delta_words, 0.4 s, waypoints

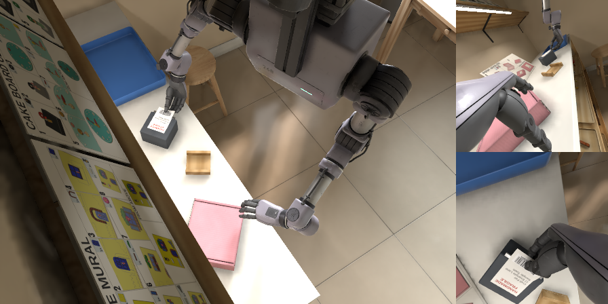R -225 1488 1060, -33 40 -85, 14 91 38, 1, tips 14 38 125, 21 55 126, 5 53 126, -11 51 122, -29 52 109. L 144 1473 594, -32 93 19, 83 37 -41, 96, tips 15 12 123, 26 -104 125, 5 -106 125, -16 -106 122, -40 -102 103. Base. Camera 1566, 2 87 50, 100 -2 0

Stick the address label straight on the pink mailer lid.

R right 0 tipaway 0 close 1t506540479i499479490m500488494r500496500l501497500 L right 0t500500500i500499500m500501500r500500500l500500501 B500500500
